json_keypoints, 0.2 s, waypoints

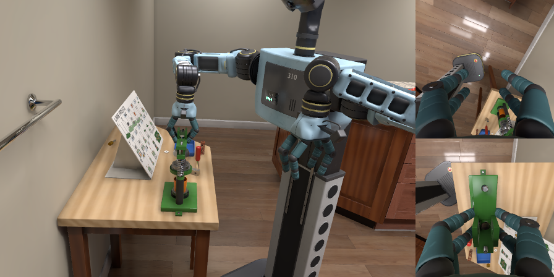R 358 -210 1012, 2 -2 -100, 87 -50 3, 27, tips 18 -21 129, 19 22 130, -19 22 131, -19 -21 130. L 303 278 1115, -1 0 -100, 98 -18 -1, 54, tips 18 35 131, 19 -35 131, -19 -36 131, -19 35 131. Base. Camera 865 711 1455, -51 -77 -39, -85 53 6
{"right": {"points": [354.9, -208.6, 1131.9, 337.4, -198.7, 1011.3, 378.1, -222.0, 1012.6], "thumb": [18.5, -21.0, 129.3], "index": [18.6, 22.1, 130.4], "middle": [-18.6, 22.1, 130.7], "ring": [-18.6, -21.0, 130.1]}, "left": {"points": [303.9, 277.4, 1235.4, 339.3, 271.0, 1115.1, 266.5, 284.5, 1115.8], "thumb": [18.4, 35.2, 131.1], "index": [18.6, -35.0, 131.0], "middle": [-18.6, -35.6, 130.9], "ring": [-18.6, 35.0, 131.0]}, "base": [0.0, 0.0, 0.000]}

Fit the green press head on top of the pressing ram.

{"right": {"points": [354.0, -208.9, 1130.5, 338.7, -200.2, 1010.0, 375.1, -221.1, 1011.2], "thumb": [18.5, -31.0, 134.4], "index": [18.6, 22.2, 133.4], "middle": [-18.6, 22.2, 133.7], "ring": [-18.6, -22.1, 133.1]}, "left": {"points": [303.9, 277.3, 1235.4, 339.3, 271.0, 1115.0, 266.5, 284.5, 1115.7], "index": [18.6, -35.0, 131.1], "middle": [-18.6, -35.0, 131.1], "ring": [-18.6, 34.9, 130.8]}, "base": [0.0, -0.1, 0.000]}
